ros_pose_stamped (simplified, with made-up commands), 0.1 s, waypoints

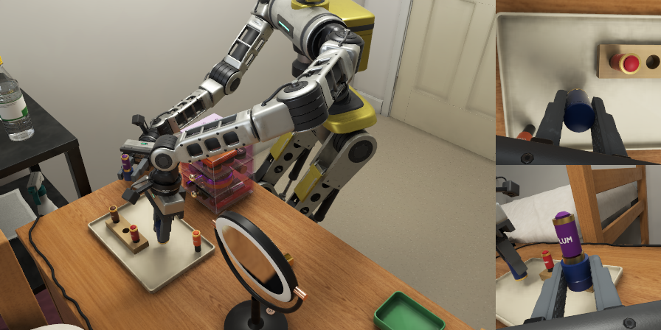R 601 196 91, 52 86 0, 86 -52 0, 25. L 551 383 55, 19 4 -98, 23 -97 1, 26. Base. Camera 576 1144 794, -23 -76 -60, -95 30 -1
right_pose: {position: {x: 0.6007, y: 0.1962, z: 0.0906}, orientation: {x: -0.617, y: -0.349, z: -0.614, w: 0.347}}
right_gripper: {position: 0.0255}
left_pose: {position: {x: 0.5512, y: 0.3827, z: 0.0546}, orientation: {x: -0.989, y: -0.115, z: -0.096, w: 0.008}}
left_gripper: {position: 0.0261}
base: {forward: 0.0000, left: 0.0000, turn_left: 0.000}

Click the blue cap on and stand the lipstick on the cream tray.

right_pose: {position: {x: 0.6004, y: 0.1962, z: 0.0908}, orientation: {x: -0.616, y: -0.350, z: -0.613, w: 0.348}}
right_gripper: {position: 0.0000}
left_pose: {position: {x: 0.5518, y: 0.3806, z: 0.1460}, orientation: {x: -0.989, y: -0.112, z: -0.094, w: 0.009}}
left_gripper: {position: 0.0161}
base: {forward: -0.0001, left: -0.0001, turn_left: 0.000}
